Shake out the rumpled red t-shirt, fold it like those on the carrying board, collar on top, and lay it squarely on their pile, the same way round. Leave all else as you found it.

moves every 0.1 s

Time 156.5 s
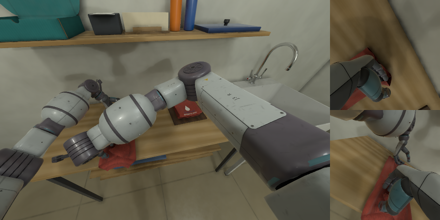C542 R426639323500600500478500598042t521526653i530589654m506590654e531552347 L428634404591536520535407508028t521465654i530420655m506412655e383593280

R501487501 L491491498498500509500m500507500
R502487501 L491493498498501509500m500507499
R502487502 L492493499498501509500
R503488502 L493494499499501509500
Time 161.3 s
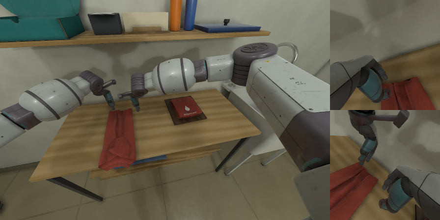C542 R453624394500600500456500590032t521532653i530584654m506584655e576537349 L407629400516598488545483412031t521468654i530416655m506416654e368569276

R484504515500496500500 L495504499504516503500
R484505513500496500500e484501502 L495505499504516503500
R483506512501496501500 L496505499504516502500
R482506512501497501500 L496503498504516502500
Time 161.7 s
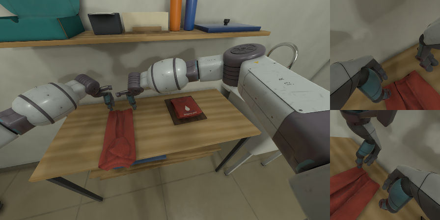C542 R447626399500600500451500587032t521532653i530584654m506584655e569538350 L405631400509599491525489404031t521468654i530416655m506416654e365570272

R483508510500497500500 L496503498504515502500
R483507509500497500500 L496503499504514502500
R483508508501497501500 L496503499504513502500e494498493
R484508507501497501500 L496503499503513502500
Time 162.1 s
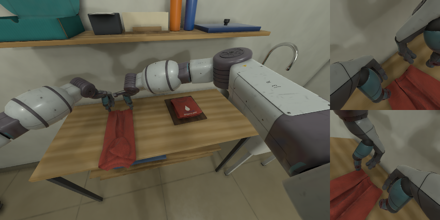C542 R438630403500600500447500585032t521532653i530584654m506584655e561541351 L403632399503600496502496400031t521468654i530416655m506416654e362571268

R485508506500497500500 L497503499503512502500
R486507505500498500500 L497502500503510502500
R487506504 L497502499502509501500
R490505504501498500500 L498502499502508501500
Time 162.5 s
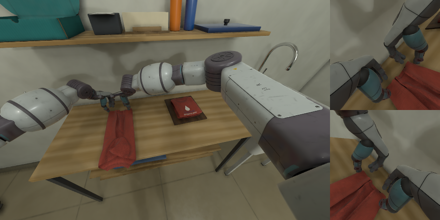C542 R432633405500600500444500583032t521532653i530584654m506584655e554544350 L401633399500600499486500401031t521468654i530416655m506416654e361571266

R494503502 L499502499501505501500
hold
L500500500
hold
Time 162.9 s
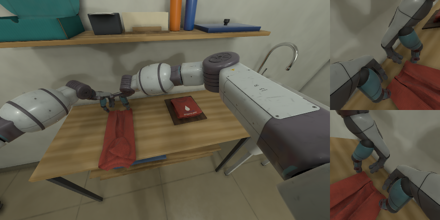C542 R431633405500600500443500582032t521532653i530584654m506584655e552545350 L401634399500600500483500401031t521468654i530416655m506416654e360571266

R500501500
R500503501499500500500 L500503500
R500506501 L500506500499500500500
R500509501499500500500 L500509500
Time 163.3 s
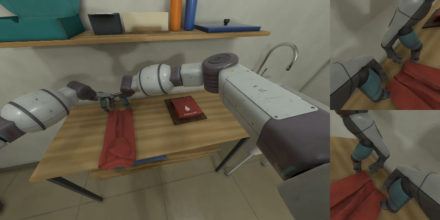C542 R431635406500600499443501582032t521532653i530584654m506584655e552545350 L401635399500600499483499401031t521468654i530416655m506416654e361572266

R500511501499500499500 L501510500499500500500
R499511502499500499500 L501512500498500500500
R499512502499500499500 L501511500498500500500
R500512501498500499500 L501511500498500501500
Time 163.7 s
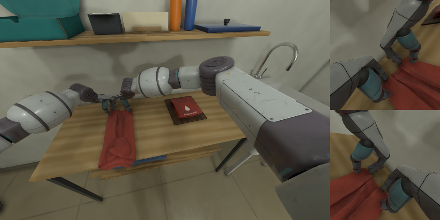C542 R431640406502600498443503582032t521532653i530584654m506584655e550548350 L401640399500600497483497401031t521468654i530416655m506416654e362573267

R500511501 L501511500
R499509501 L501509500499500500500
R500508501499500499500 L500507500499500500500
R500504501 L500504500
